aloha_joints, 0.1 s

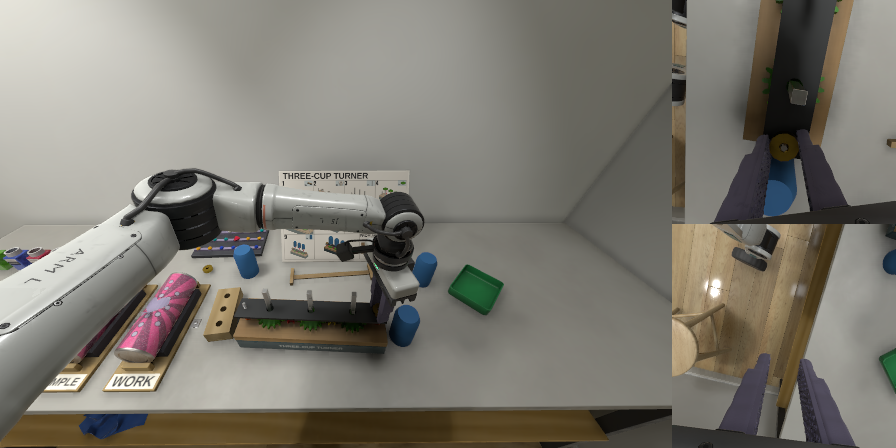R joints 131 84 -93 129 -61 116 -55, 270 -350 329, 0 0 -100, 96 28 0, 30. L joints 89 5 -98 82 -90 82 -168, 448 -35 110, 0 0 -100, 90 43 0, 29. Torso joints 390. Base. Head 10 38. Camera 155 14 572, 78 13 -61, 17 -99 0
[1.559, 0.092, -1.705, 1.432, -1.563, 1.434, -2.933, 0.22, 2.292, 1.463, -1.631, 2.246, -1.063, 2.021, -0.956, 0.24, 0.390, 0.000, 0.000, 0.000, 0.167, 0.662]

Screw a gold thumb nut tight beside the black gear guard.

[1.559, 0.092, -1.705, 1.432, -1.563, 1.434, -2.932, 0.34, 2.292, 1.463, -1.631, 2.246, -1.063, 2.021, -0.956, 0.24, 0.390, 0.000, 0.000, 0.000, 0.164, 0.662]
